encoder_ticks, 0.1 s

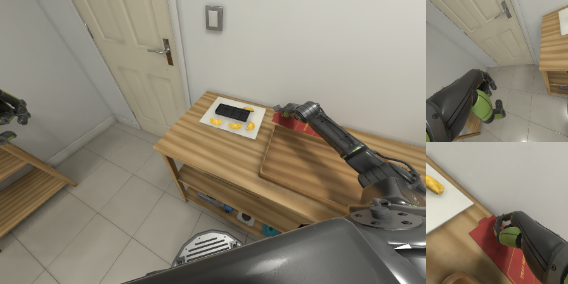R joints 28 60 -25 86 27 -55 50, 564 -527 10, 22 -12 -97, 84 -49 25, 0, tips 33 78 94, 28 107 124, 5 40 64, -10 38 59, -22 37 54. L joints -2 111 28 121 98 -71 41, 402 330 291, 1 1 -100, -100 0 -1, 15, tips 17 -26 107, 18 -68 108, 6 -43 74, -10 -40 66, -22 -39 60. Torso joints 366. Base. Head -14 50. Camera 96 -19 510, 62 -15 -77, -24 -97 0
2364,2731,1760,3021,2353,1427,2613,0,33,78,94,28,107,124,5,40,64,-10,38,59,-22,37,54,2024,3310,2371,3420,3158,1240,2513,15,17,-26,107,18,-68,108,6,-43,74,-10,-40,66,-22,-39,60,366,0,0,2048,1889,2616

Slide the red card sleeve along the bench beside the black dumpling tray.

2364,2726,1758,3013,2348,1432,2613,0,33,78,94,29,111,121,5,40,64,-10,38,59,-22,37,54,2024,3311,2371,3420,3158,1240,2513,15,17,-25,107,18,-68,108,6,-43,75,-10,-40,66,-21,-39,60,366,0,0,2048,1891,2616
